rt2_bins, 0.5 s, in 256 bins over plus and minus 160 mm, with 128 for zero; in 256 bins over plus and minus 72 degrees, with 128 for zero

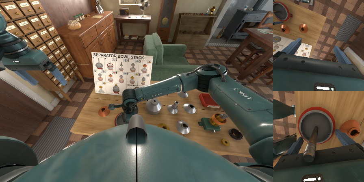R 323 47 54, -3 9 -100, 96 27 0, 110. L 368 354 315, 0 0 -100, 0 100 0, 110. Base. Head 0 50. Camera 106 0 571, 64 0 -77, 0 -100 0

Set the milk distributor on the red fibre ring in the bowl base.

0 128 127 171 128 128 128 0 128 128 128 128 128 128 0 128 128 128 128 128
